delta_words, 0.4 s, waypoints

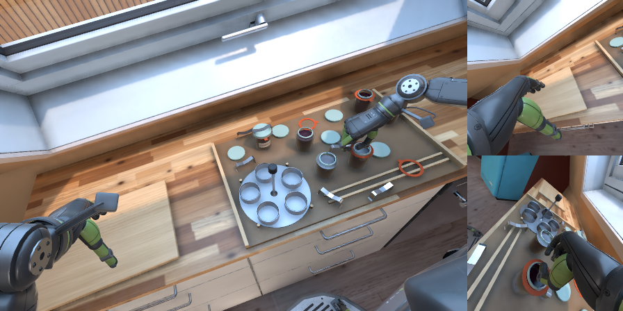R 275 624 482, -13 99 -6, -97 -14 -18, 8, tips 18 30 106, 18 63 108, 6 44 72, -10 41 62, -22 41 56. L -319 414 171, 0 100 0, 53 0 -85, 96, tips 15 12 123, 21 -106 124, 4 -106 125, -13 -107 122, -28 -104 102. Base. Camera 720, -12 77 63, 99 16 0

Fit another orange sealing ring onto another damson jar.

R right 17 up 27 near 3 open 1t500500500i500500500m500500502r500500502l500500501 L right 1t500500500 B500499500
